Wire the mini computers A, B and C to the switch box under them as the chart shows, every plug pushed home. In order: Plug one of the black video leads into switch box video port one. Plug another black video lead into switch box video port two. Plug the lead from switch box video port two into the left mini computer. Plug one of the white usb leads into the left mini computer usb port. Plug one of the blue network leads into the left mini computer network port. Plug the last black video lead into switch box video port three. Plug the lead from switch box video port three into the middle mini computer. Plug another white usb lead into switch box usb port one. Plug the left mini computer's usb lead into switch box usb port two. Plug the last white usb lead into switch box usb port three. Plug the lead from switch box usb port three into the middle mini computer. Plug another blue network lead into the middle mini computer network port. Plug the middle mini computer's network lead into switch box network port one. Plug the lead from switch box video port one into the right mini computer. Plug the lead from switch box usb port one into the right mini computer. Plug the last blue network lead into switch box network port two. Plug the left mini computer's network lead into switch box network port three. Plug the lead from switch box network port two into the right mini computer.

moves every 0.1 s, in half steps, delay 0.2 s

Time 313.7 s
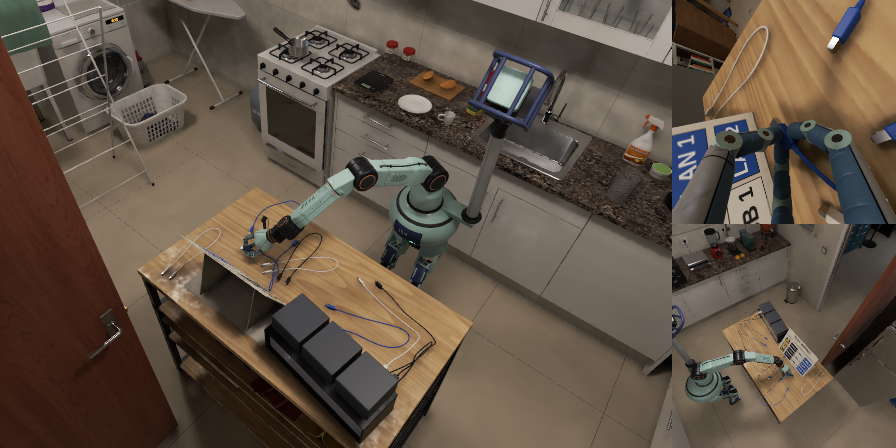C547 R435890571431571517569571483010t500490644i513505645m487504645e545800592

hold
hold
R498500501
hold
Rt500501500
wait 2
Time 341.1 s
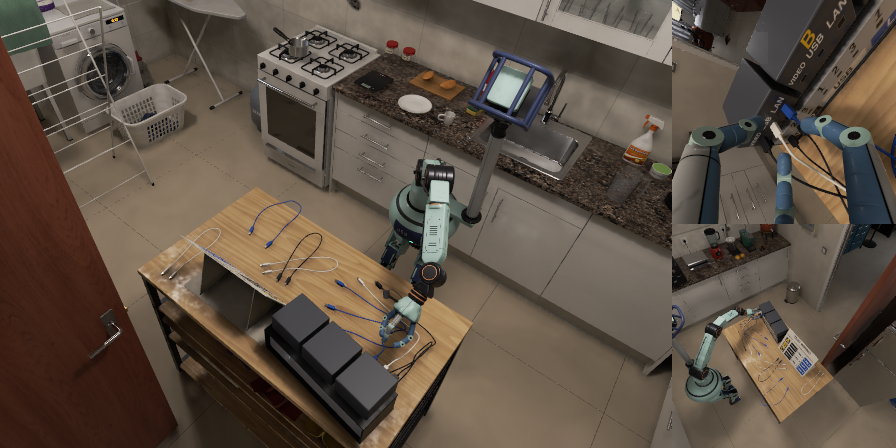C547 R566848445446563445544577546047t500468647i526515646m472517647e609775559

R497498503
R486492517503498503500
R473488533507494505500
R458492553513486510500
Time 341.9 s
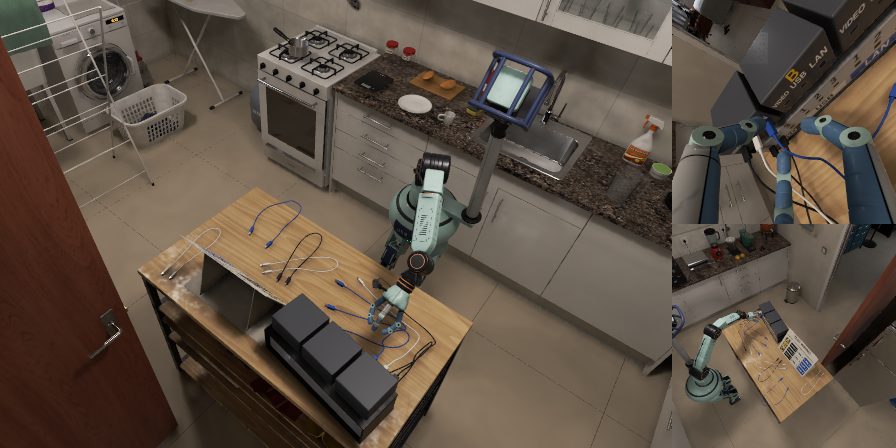C547 R555847457447565446530574559046t500469646i526515646m473515647e605768566

R444518567523476515500
R442518568523474515500
R444520570521474513500
R442522571521474513500
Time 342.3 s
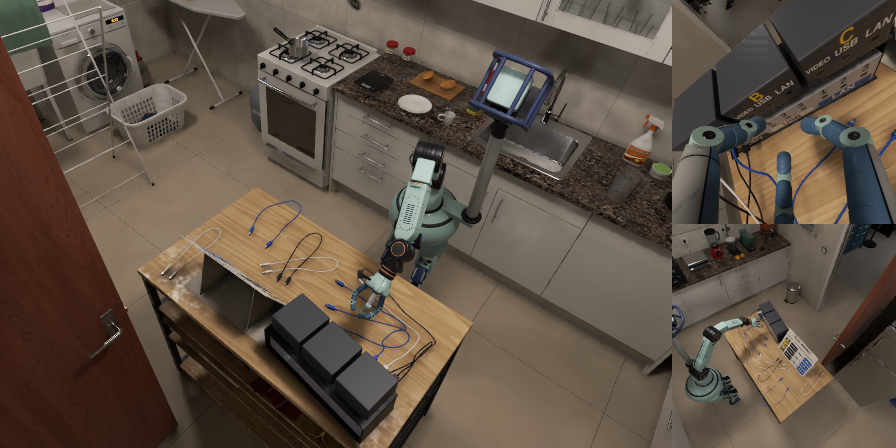C547 R543851472449568447509565575046t500469646i526515646m473515647e600762574

R442524571521474513500
R440526572520474515500
R440526575520474515500
R437526578520472515500
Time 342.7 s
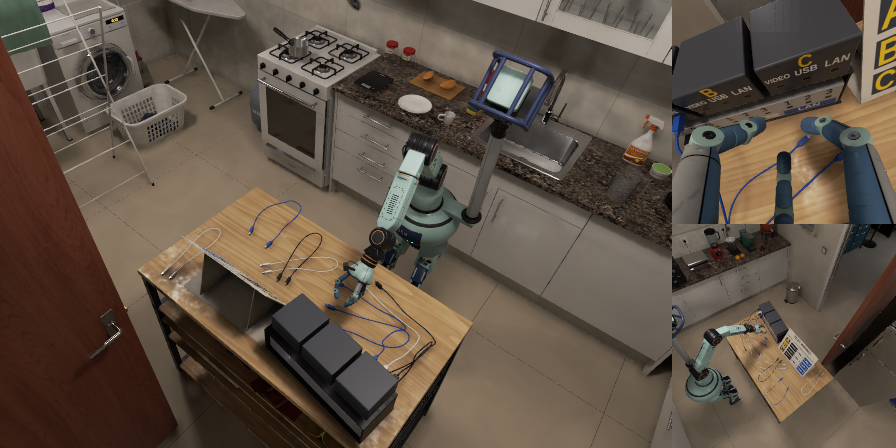C547 R530855488453571448487553584046t500469646i526515646m473515647e594759581

R437528578519472513500
R440530575517474512500
R442528571516476513500
R440528572514476514500
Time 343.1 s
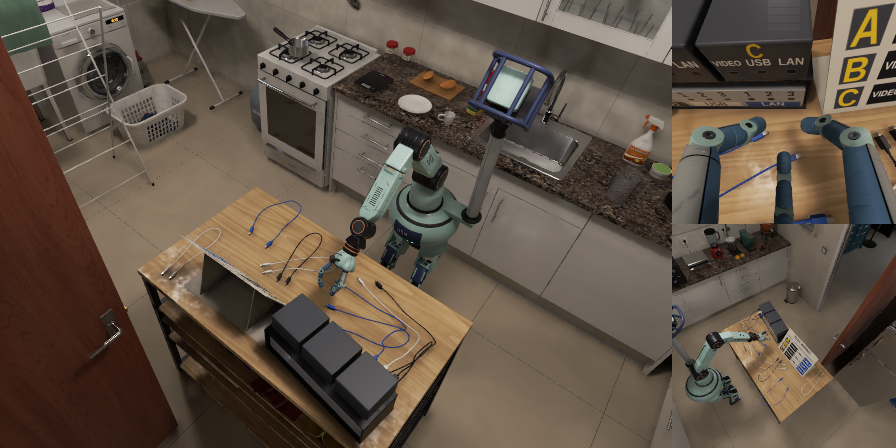C547 R518860502456573448466540585046t500469646i526515646m473515647e587758587

R439530574513476515500
R437534575511476517500
R437534575511476517500
R439534576511476517500
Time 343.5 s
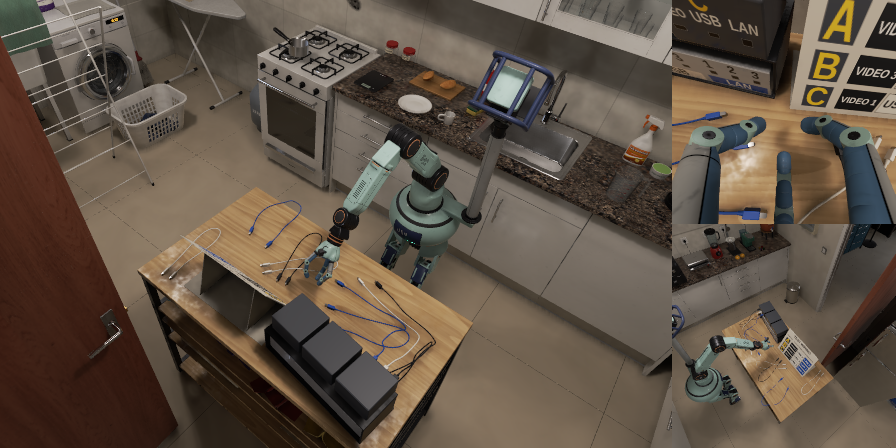C547 R504868520458575448445525580046t500469646i526515646m473515647e579759592

R440534575510478515500
R437536575510478515500
R439540574509478514500
R447540567507482512500
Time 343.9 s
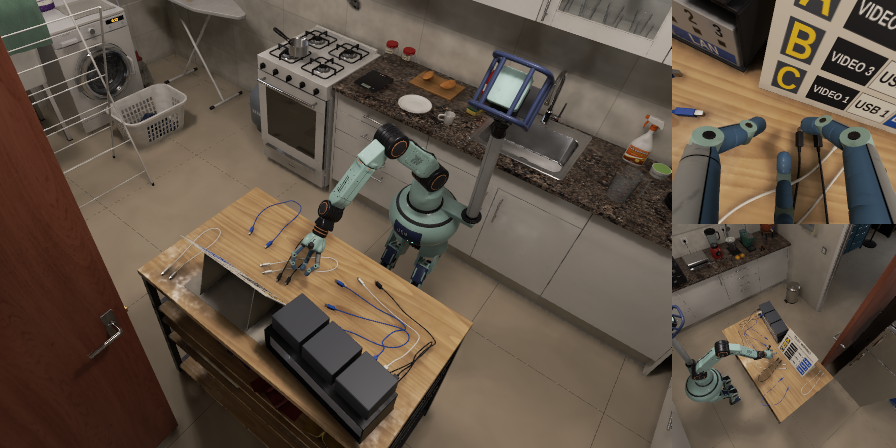C547 R491875537459574446429512570046t500469646i526515646m473515647e569764597

R453540559506488511500
R463536543504494507500
R476532528503498503500
R487520513
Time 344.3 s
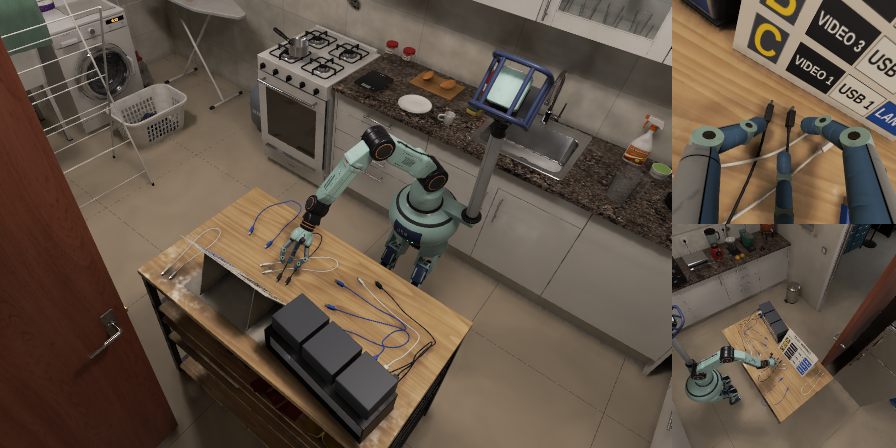C547 R479884550460573445421502561046t500469646i526515646m473515647e559771602

hold
hold
hold
R484506477503500500500t500503500i497499500m503498500
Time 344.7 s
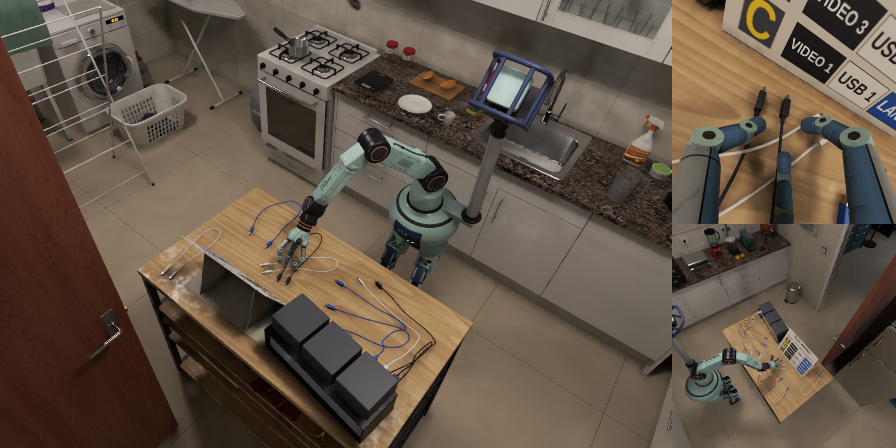C547 R477888553460573445420501560046t500469646i526515646m473515647e555774604

R469516456504500502500t500504500i496498500m504498500
R469522456503502503500t500504500m504498500
R477524469503502503500t500504500i496498500m504498500
R489526486t500504500i497498500m504498500
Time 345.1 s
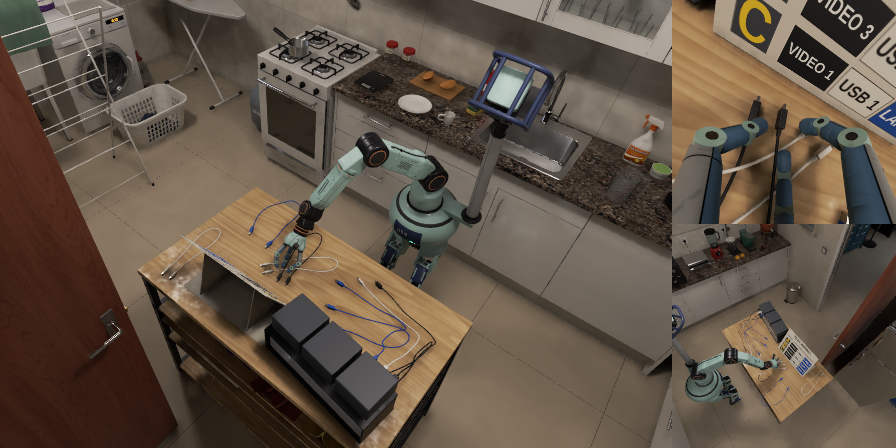C547 R473890547459574447420499560040t500472646i523514646m476514647e554777601

R496528495t500503499i496497498m505497498
R499518498t500510496i487492494m513492494
Rt500503499i496498499m503498499
Rt500506498i492496497m506495498
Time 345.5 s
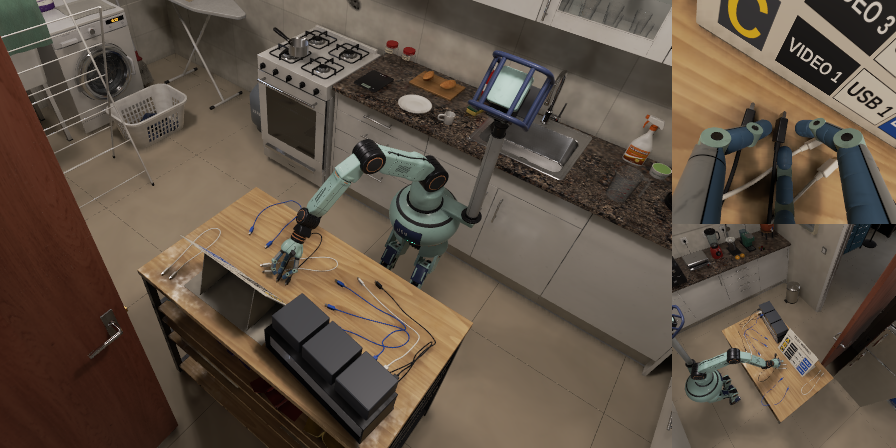C547 R471895544458574448421498561028t500477646i519511645m483511645e551783598

Rt500496503i507504504m491504504
Ri507504503m490505504
R500502500m488506505
R498506501m489505504
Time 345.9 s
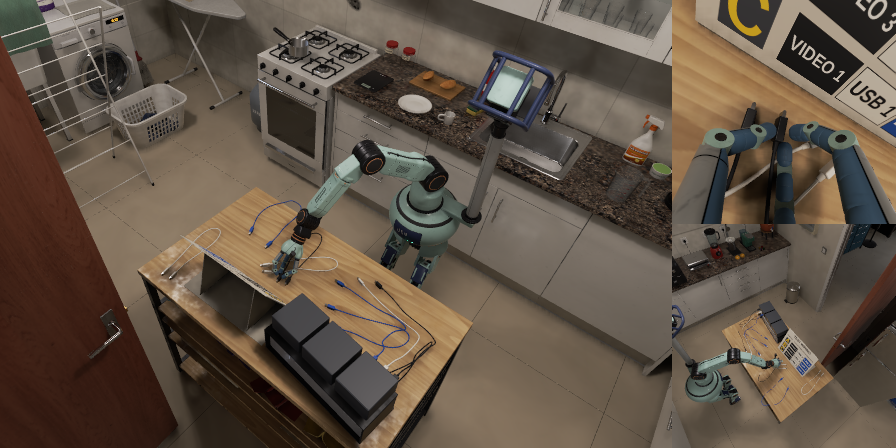C547 R471896544458574448421498561020t500480645i515509645m487509644e551784598

R498510501t500499500m489505504
Rm488505504
Rm486506504
Rm485506504
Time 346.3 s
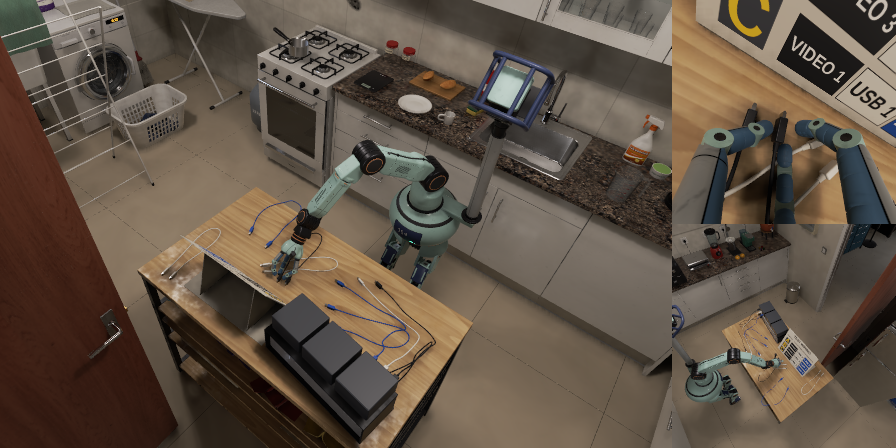C547 R471896544458574448421498561026t500477647i520512646m485510645e551784598

Rm484506504
Rt500503500i499499500m489504504
Rt500505500i496498500m498500503
R498512501t500505500m499499502
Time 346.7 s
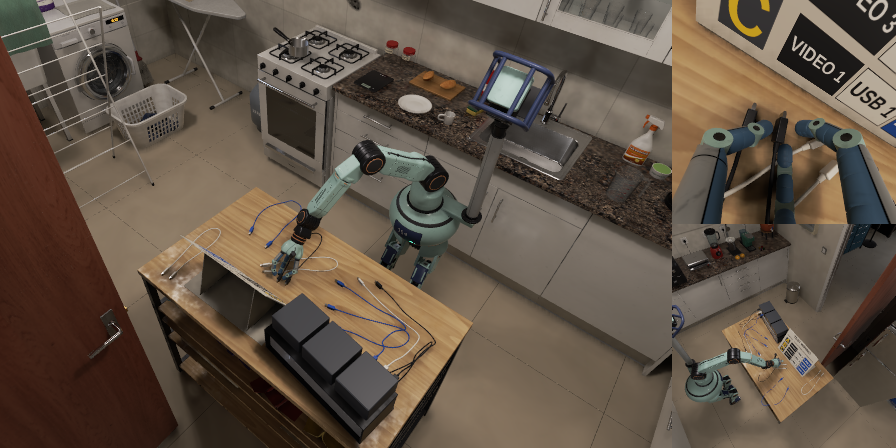C547 R471896544458574448421498561027t500477647i520512646m485510645e551784598

R498512501t500505500i496498500m500499502
R497512500t500505500i496498500m500498502
R497512497t500505500i496498500m499498502
R497512497t500500499i496497500m494501502
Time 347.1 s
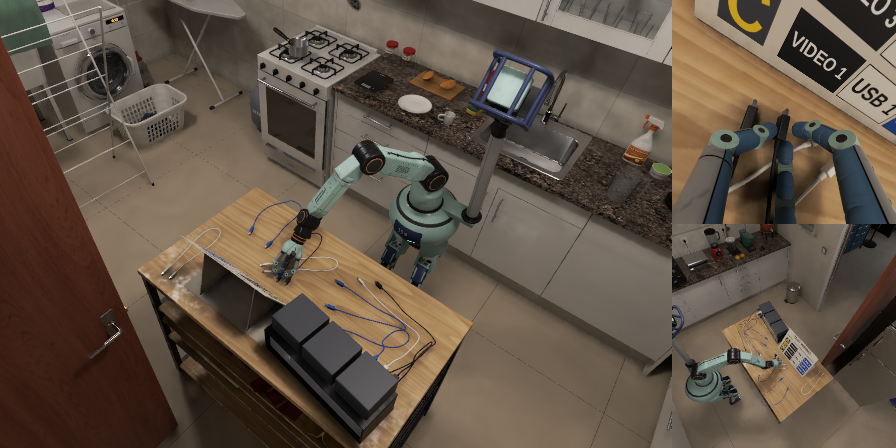C547 R471897545458574448421498561016t500483647i516509646m490508645e551784598

R497512497t500499499i496497500
Rt500505498i498498498m497498501
Rt500515494i487492491m508492495
Rt500523488i478487483m518486487
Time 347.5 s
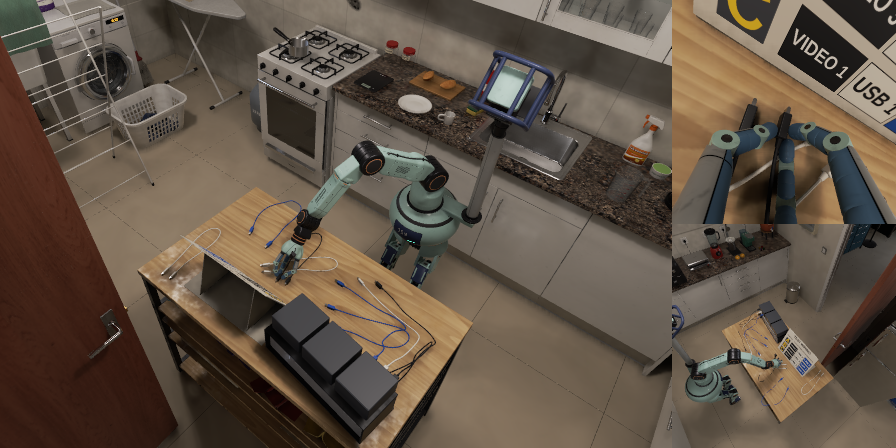C547 R471897545458574448421498561011t500483647i512507647m494507643e550785598

Rt500526485i475485480m521483483
Rm519483483
hold
hold
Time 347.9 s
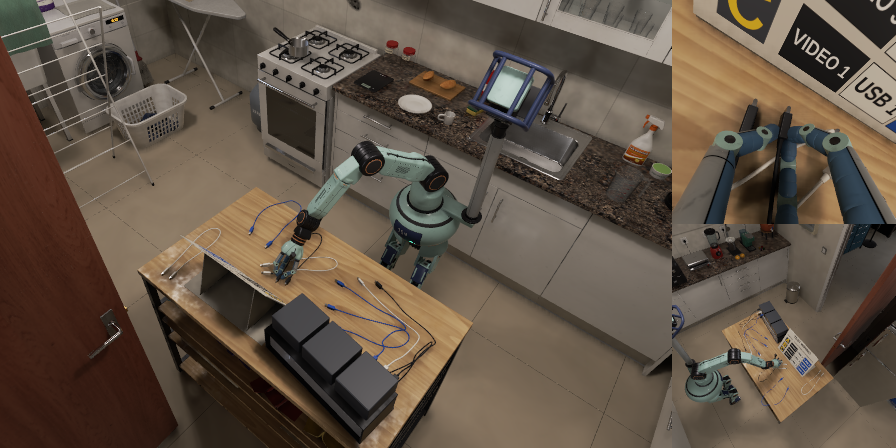C547 R471898544458574448421498561006t500487646i509506644m498508642e550785598

R499500498
R499492498
R499476498t500523486i477485482m517483484
R500456500t500518491i484489489m511487491
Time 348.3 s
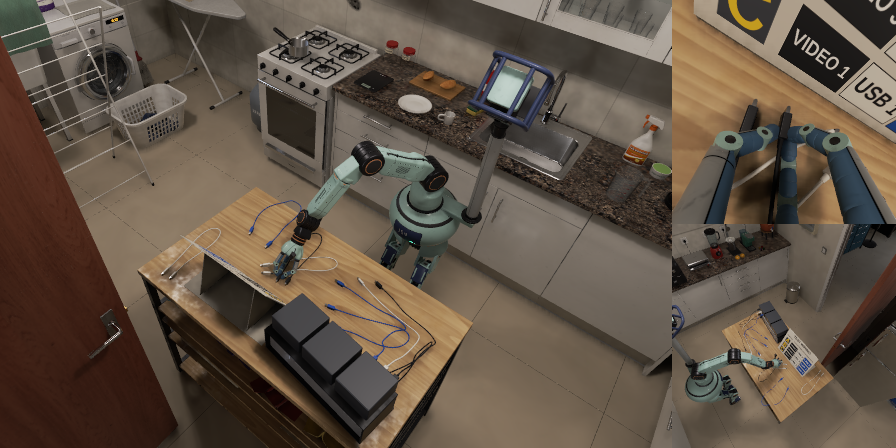C547 R471897544458574448421498561006t500487646i509506644m498508642e550785598

R500462500t500517491
R500484500
hold
hold
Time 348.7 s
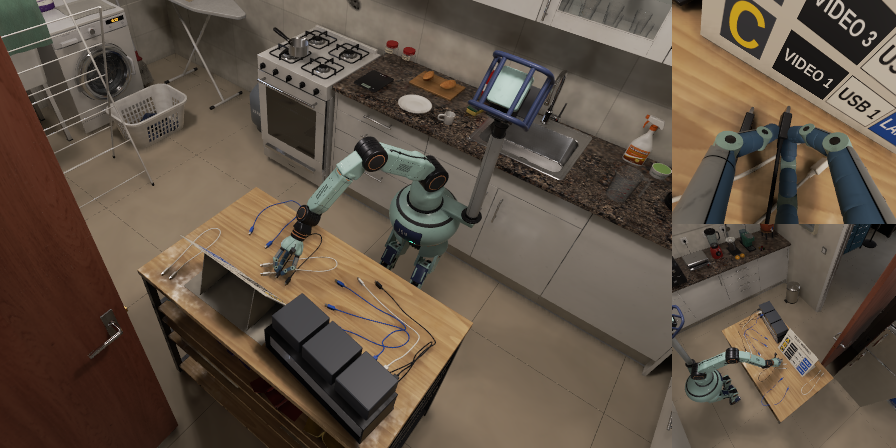C547 R471890544458574448421498561006t500486646i509506644m497508643e552781599

R501488502498500501500
R501474502
R500462500498500504500
R500452500498500507500
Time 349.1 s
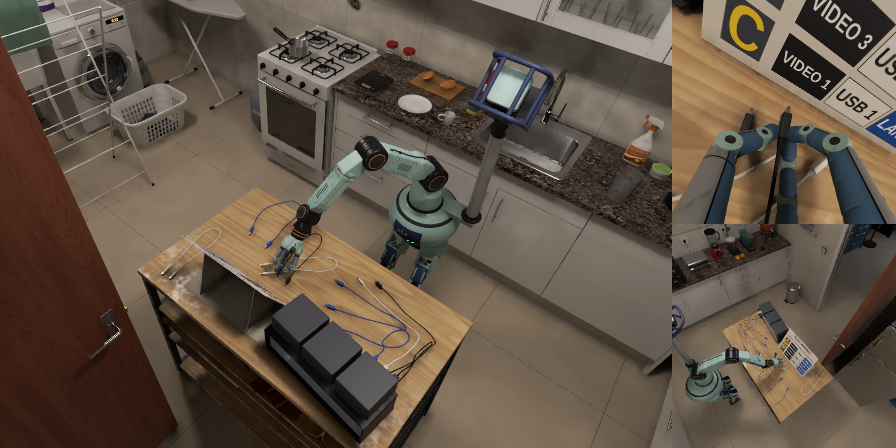C547 R471889544457574447421498561006t500486646i509506644m497508643e553780599

R503450500497500505500
R503446500497500505500
R500436500495502507500
R500424500494502505500
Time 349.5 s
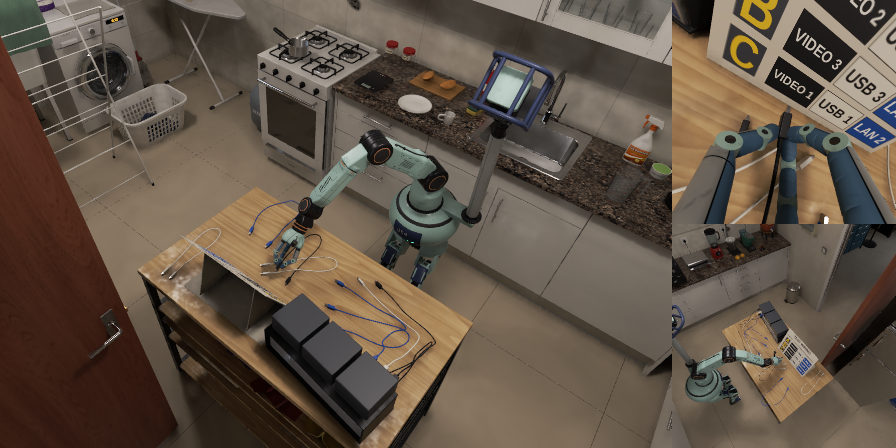C547 R471878544454571446421496561006t500486646i509506644m497508643e557774601

R502412499492502506500
R503402500491502508500
R503398500488504507500
R503398500487504506500
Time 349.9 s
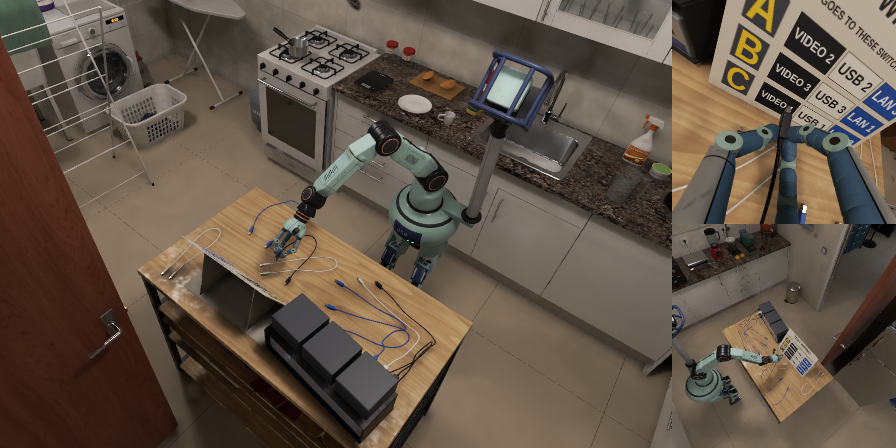C547 R470863544451566444422495563006t500486646i509506644m497508643e563765603

R501398502484506506500
R501398502483506504500
R502396499481506502500
R502398499479506499500
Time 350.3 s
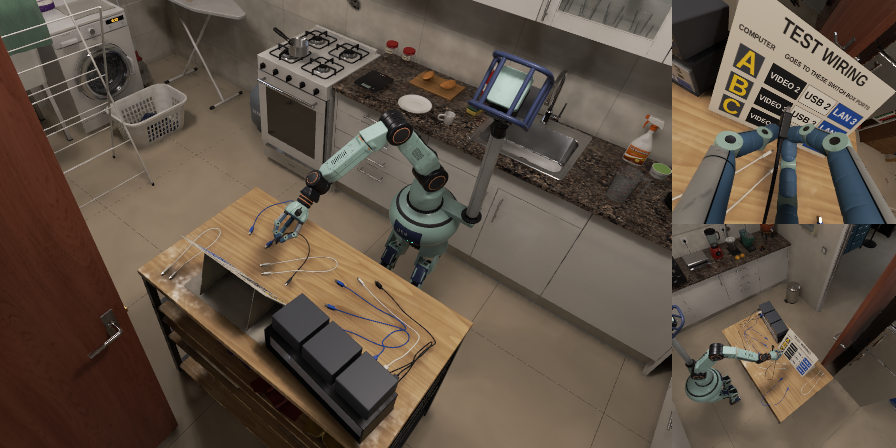C547 R471841544445558439425498566006t500486646i509506644m497508643e573756608

R503400500475506498500
R503402500473508496500
R503400500474508493500
R503404500472506492500
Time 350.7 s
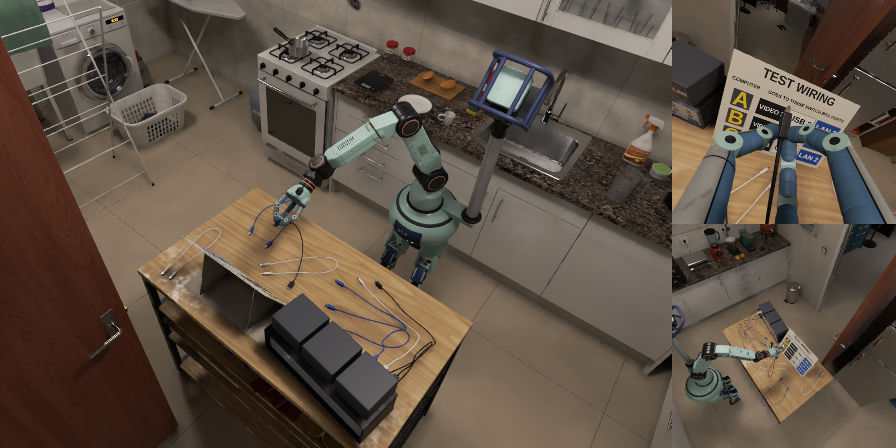C547 R471816544442546433429511569006t500486646i509506644m497508643e581750612

R502408499471504490500
R502414499470504489500
R503414500470504486500
R503414500468504483500
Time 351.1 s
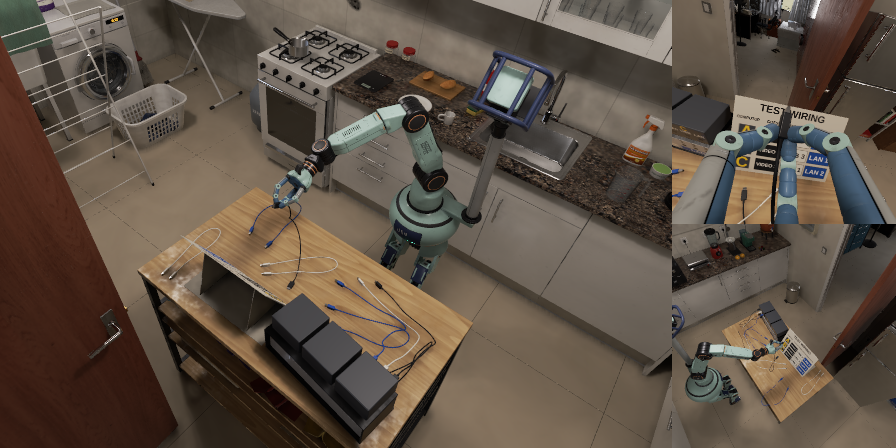C547 R472795543441535427433530568006t500486646i509506644m497508643e587746615

R503422500469502481500
R502426499471502480500
R502430499471500477500
R502434499471500477500t500519489i482488487m512486489
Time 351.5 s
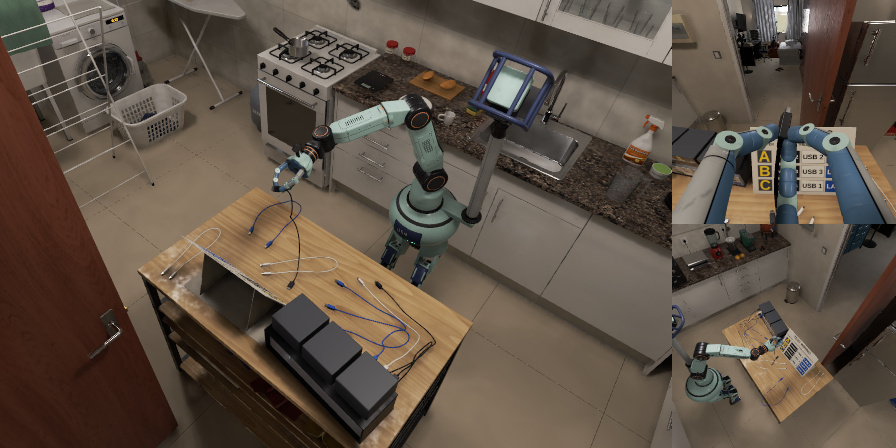C547 R472776543443525422441554560006t500486646i509506644m497508643e590745617

R503440500472498476500t500518490i484489488m511487490
R504442499472498476500
R502446499474498475500
R502448499476496473500t500519489i482488487m513486489
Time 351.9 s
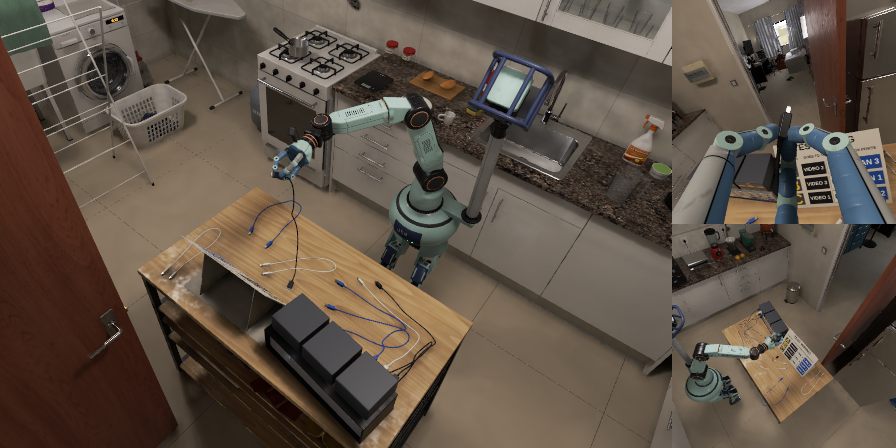C547 R473762543447518417453575546006t500486646i509506644m497508643e590744618

R502450499476494473500t500518490i483489488m511487490
R503452500477494472500
R503456500479494471500
R503456497479494471500
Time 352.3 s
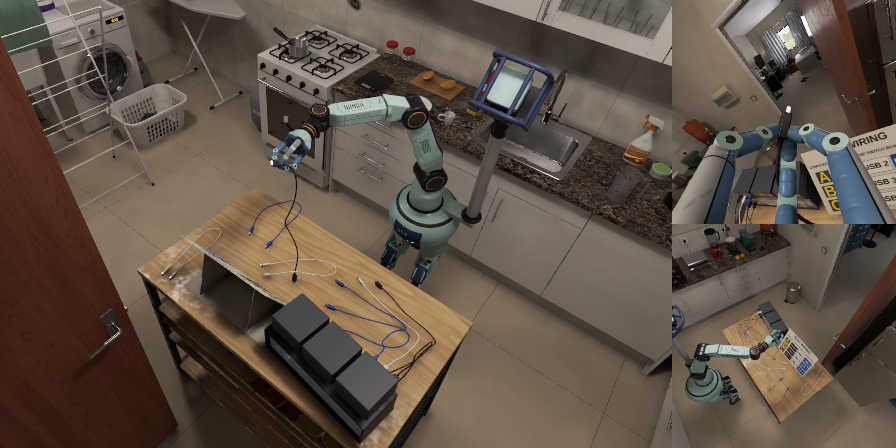C547 R473750542453512413468590529006t500486646i509506644m497508643e588745618

R503458497480494470500
R503460497482492468500
R504462499483492470500
R504466499486492473500t500519489i482488487m513486489
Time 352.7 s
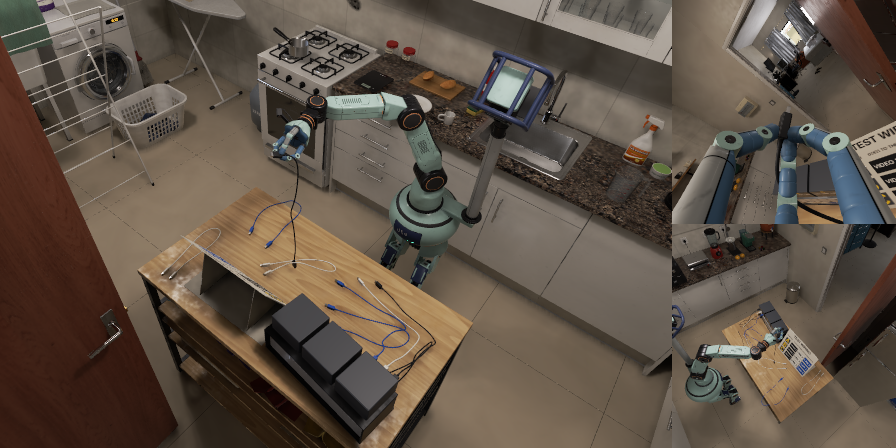C547 R474742542458509410486598516006t500486646i509506644m497508643e584747619

R504468499487492475500t500521488i480487485m515485487
R505472496489494478500t500523486i477486482m517483484
R505478496489494480500t500524485i476485481m519483483
R503482497490494482500
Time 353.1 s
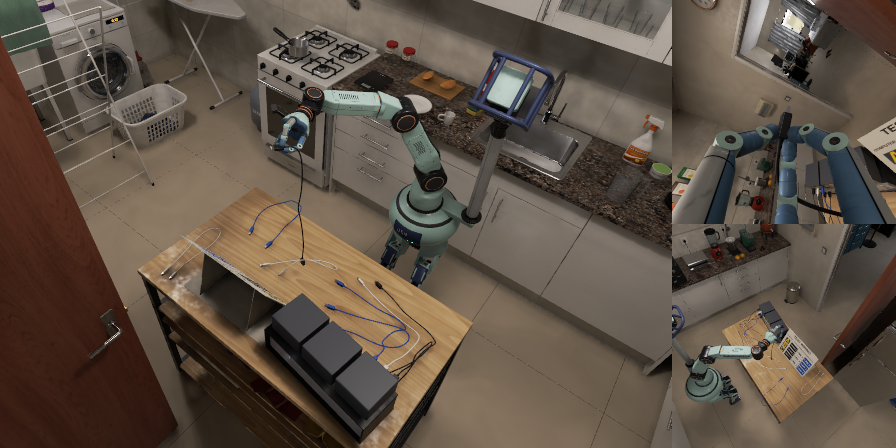C547 R475733541466506406509600504006t500487646i509506644m497508643e580749619

R502484499493494485500
R502486499495496488500
R503488497497498490500
R504490499496498493500
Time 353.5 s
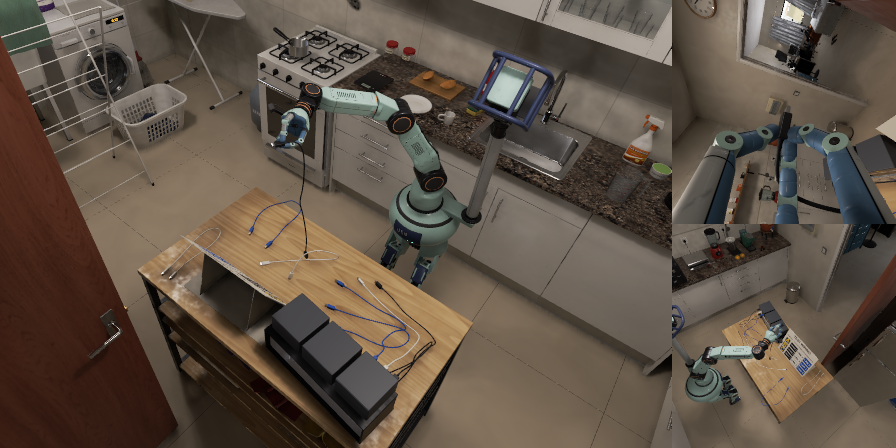C547 R476729541471505404522598498006t500487646i508506644m498508643e576751618

hold
R500498500
hold
hold
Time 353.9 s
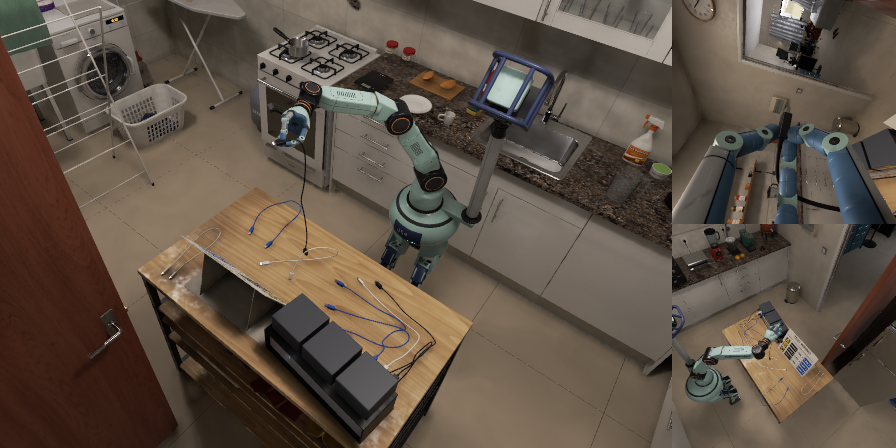C547 R476728540472504404526596497006t500487646i508506644m498508643e575752618

hold
hold
hold
hold
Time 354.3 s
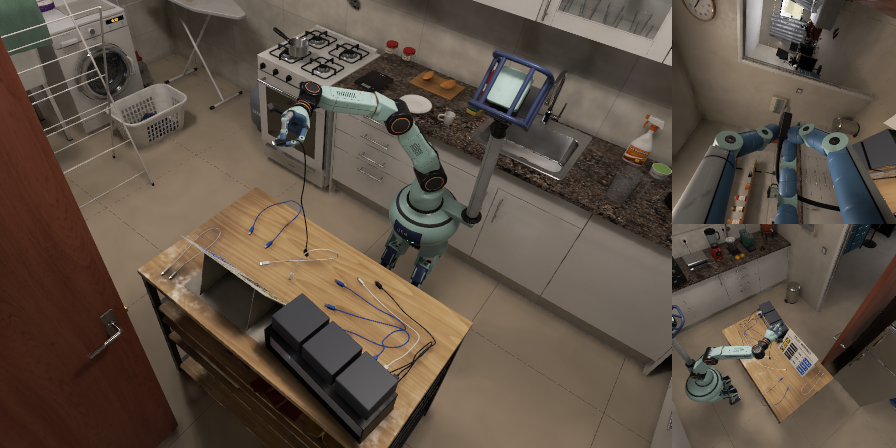C547 R476728540472504404526597497006t500487646i508506644m498508643e575752618

hold
hold
hold
R495494507
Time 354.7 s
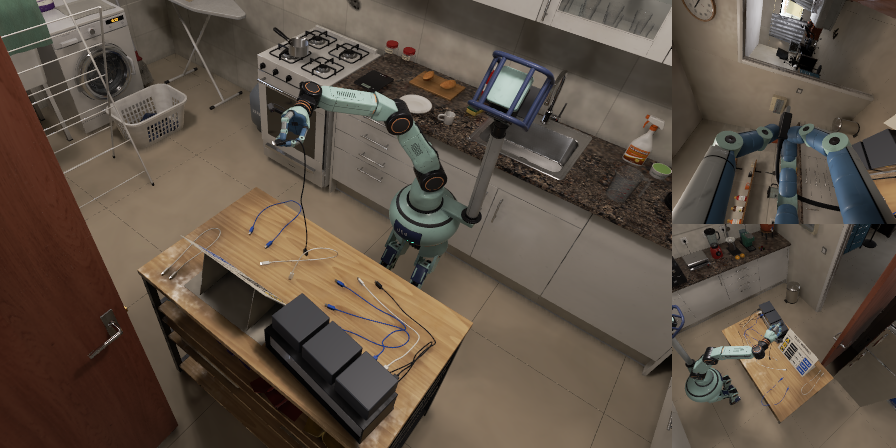C547 R476728540472504404526597497006t500487646i508506644m498508643e575752618

R491490515
R488488520
R490488519
R493492511
